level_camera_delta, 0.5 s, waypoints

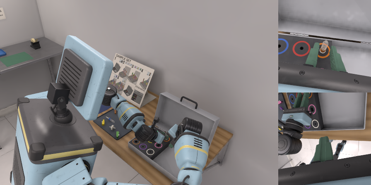R 160 807 748, -25 89 38, 68 44 -58, 0. L 154 944 949, 62 59 52, 64 1 -77, 26. Base. Camera 1022, 0 56 83, 100 0 0

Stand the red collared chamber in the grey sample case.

R500500500500500500501 L424464531510512542500 B500500500
